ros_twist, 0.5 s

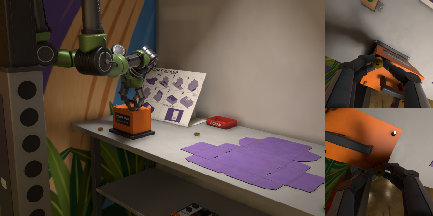R 382 -63 946, 1 -1 -100, 42 -91 1, 15, tips 0 -17 144, 12 15 146, -12 14 146. L 463 62 944, -1 0 -100, 39 -92 -1, 14, tips 0 16 143, 12 -16 146, -12 -14 145. Base. Camera -584 -1236 1285, 68 70 -22, 72 -70 1

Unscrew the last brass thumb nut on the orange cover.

right_twist: {linear: {x: -0.001, y: 0.001, z: 0.000}, angular: {x: 0.00, y: -0.01, z: -0.27}}
right_gripper: {position: 0.021}
right_thumb: {thumb_x: 0.000, thumb_y: -0.025, thumb_z: 0.006}
right_index: {index_x: 0.000, index_y: 0.022, index_z: 0.006}
right_middle: {middle_x: 0.000, middle_y: 0.020, middle_z: 0.004}
left_twist: {linear: {x: -0.001, y: -0.001, z: 0.001}, angular: {x: 0.00, y: 0.00, z: -0.28}}
left_gripper: {position: 0.021}
left_thumb: {thumb_x: 0.000, thumb_y: 0.038, thumb_z: 0.013}
left_index: {index_x: 0.000, index_y: -0.034, index_z: 0.010}
left_middle: {middle_x: 0.000, middle_y: -0.032, middle_z: 0.010}
cmd_vel: {linear: {x: 0.000, y: 0.000}, angular: {z: 0.000}}
